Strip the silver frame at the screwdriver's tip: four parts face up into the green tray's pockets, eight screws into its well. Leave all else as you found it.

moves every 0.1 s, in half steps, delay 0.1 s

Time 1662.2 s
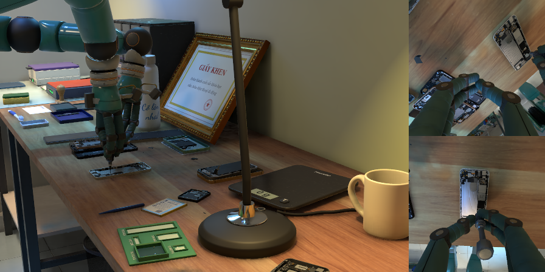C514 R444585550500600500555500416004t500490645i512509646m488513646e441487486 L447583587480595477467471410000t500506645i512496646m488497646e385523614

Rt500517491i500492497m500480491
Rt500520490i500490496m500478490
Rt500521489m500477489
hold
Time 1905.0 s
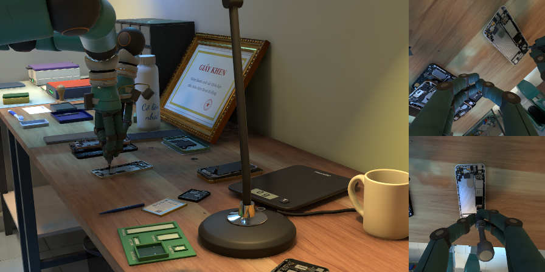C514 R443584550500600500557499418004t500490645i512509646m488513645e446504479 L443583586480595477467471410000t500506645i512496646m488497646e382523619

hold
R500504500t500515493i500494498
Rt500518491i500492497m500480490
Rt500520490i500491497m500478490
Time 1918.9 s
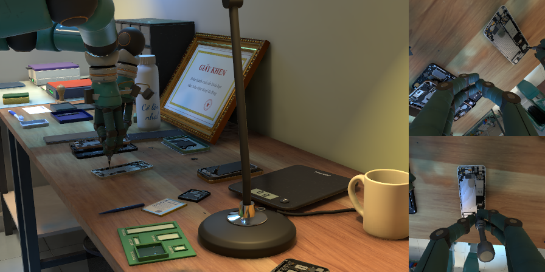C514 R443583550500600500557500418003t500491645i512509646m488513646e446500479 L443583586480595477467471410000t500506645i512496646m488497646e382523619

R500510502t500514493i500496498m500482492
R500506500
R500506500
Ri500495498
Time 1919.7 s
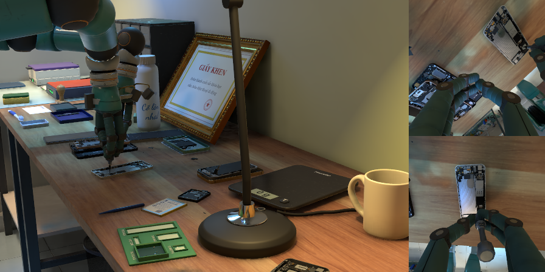C514 R444585550500600500557500418004t500491645i512509646m488513646e446502480 L442583586480595477467471410000t500506645i512496646m488497646e382523619

Rt500519489i500490496m500478489
Rt500521489m500477489
hold
Rt500520489
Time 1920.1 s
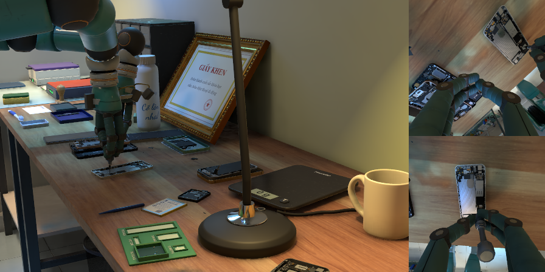C514 R444585550500600500557500418003t500491645i512509646m488513645e446502480 L442583586480595477467471410000t500506645i512496646m488497646e382523619

hold
hold
hold
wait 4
R500498500
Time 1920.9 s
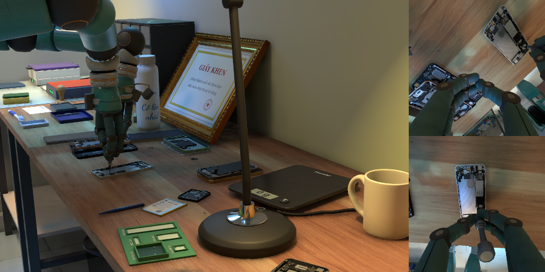C514 R444585550500600500557500418003t500491645i512509646m488513645e446502480 L442583586480595477467471410000t500506645i512496646m488497646e382523619

R498494500
Rt500518491i500492497m500479490
Rt500514494i500496499m500482492
hold
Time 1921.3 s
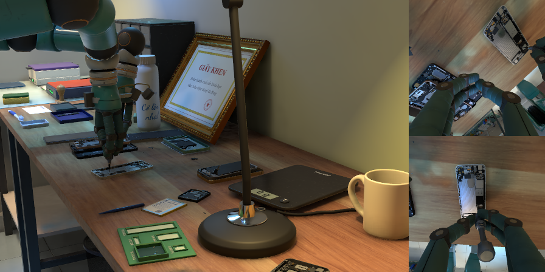C514 R443584550500600500557500418004t500490645i512509646m488513645e446501480 L443583586480595477467471410000t500506645i512496646m488497646e382523619

R502500498
Rt500515493i500495498
R500502500
R500504500
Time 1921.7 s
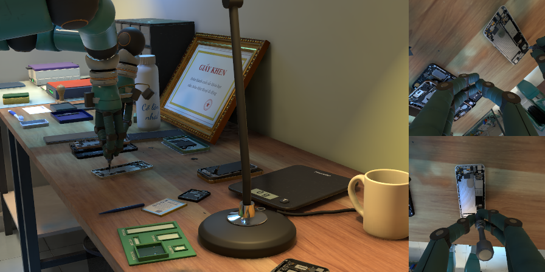C514 R444584550500600500557500418004t500490645i512509646m488513645e446501479 L443583586480595477467471410000t500506645i512496646m488497646e382523619

R500504500
R500504500
R500504500
hold
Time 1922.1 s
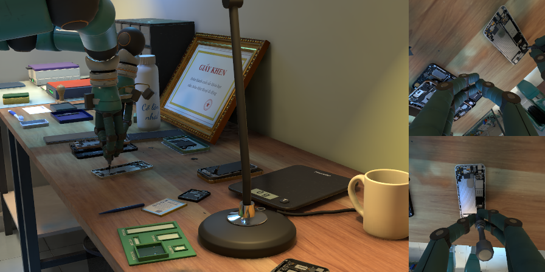C514 R444584550500600500557500418004t500490645i512509646m488513645e446502479 L442583586480595477467471410000t500506645i512496646m488497646e382523619

Rt500517491i500494497m500481491
Rt500519490i500492496m500479490
Rt500521489i500490496m500478489
hold
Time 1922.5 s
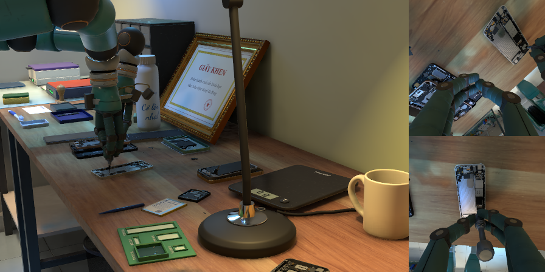C514 R444585550500600500557500418003t500491645i512509646m488513645e446502479 L442583586480595477467471410000t500506645i512496646m488497646e382523619

hold
hold
hold
hold
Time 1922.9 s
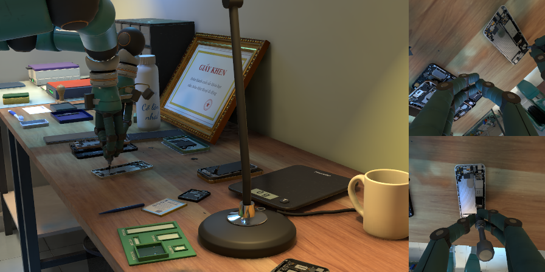C514 R444585550500600500557500418003t500491645i512509646m488513645e446502480 L442583586480595477467471410000t500506645i512496646m488497646e382523619

hold
hold
hold
hold
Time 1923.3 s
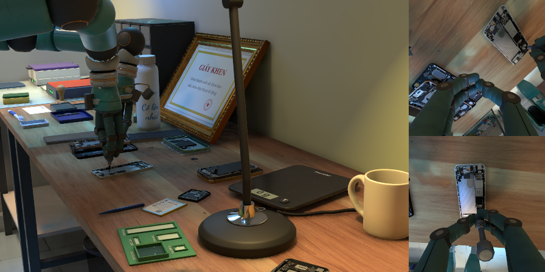C514 R444585550500600500557500418003t500491645i512509646m488513645e446502480 L442583586480595477467471410000t500506645i512496646m488497646e382523619

hold
R500502500
R500498500
hold
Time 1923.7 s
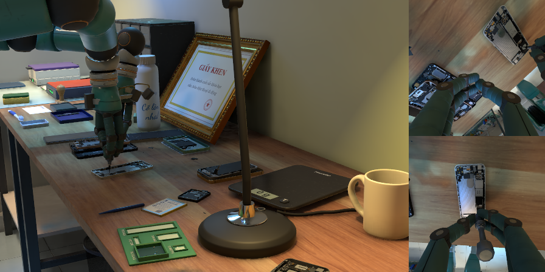C514 R444584550500600500557500418003t500491645i512509646m488513645e446502480 L442583586480595477467471410000t500506645i512496646m488497646e382523619

Rt500518491i500492497m500479491
R500502500t500514493i500496498m500482492
hold
R500504500
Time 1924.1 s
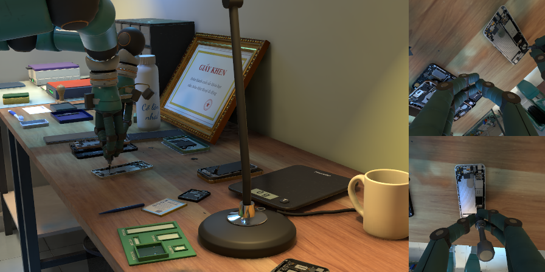C514 R444584550500600500557500418004t500490645i512509646m488513646e446502479 L443583586480595477467471410000t500506645i512496646m488497646e382523619

Ri500495498
R500504500t500515493i500494498
Rt500518491i500492497m500480490
Rt500520489i500491496m500478489
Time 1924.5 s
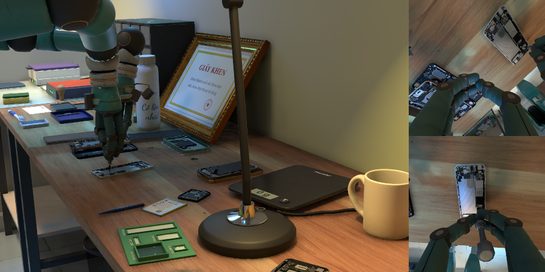C514 R444585550500600500557500418003t500490645i512509646m488513645e446502480 L442583586480595477467471410000t500506645i512496646m488497646e382523619

Rt500521489i500490496
hold
hold
hold
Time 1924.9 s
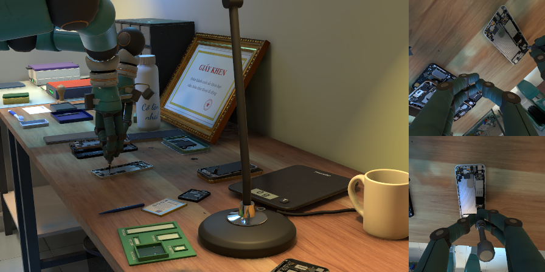C514 R444585550500600500557500418003t500491645i512509646m488513645e446502480 L442583586480595477467471410000t500506645i512496646m488497646e382523619

hold
hold
hold
hold
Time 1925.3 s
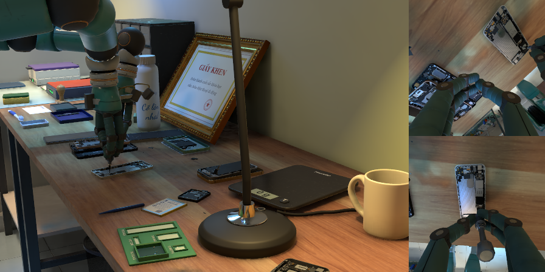C514 R444585550500600500557500418003t500491645i512509646m488513645e446502480 L442583586480595477467471410000t500506645i512496646m488497646e382523619

hold
hold
hold
R500502500
